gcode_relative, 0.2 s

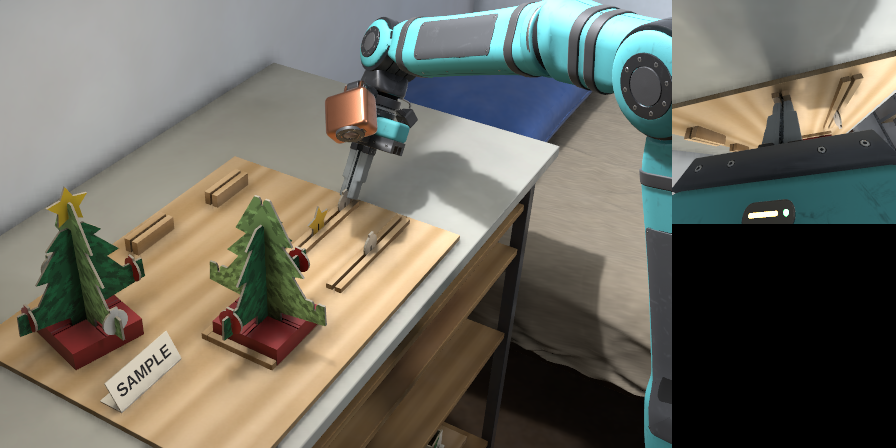R 667 -245 37, 4 53 -84, -100 9 0, 2. Camera 134 877 842, 36 -73 -57, -89 -45 1

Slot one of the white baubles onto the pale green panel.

G91 G1 X0.0 Y-0.1 Z5.6 A0.0 B0.0 C0.0 S0.3
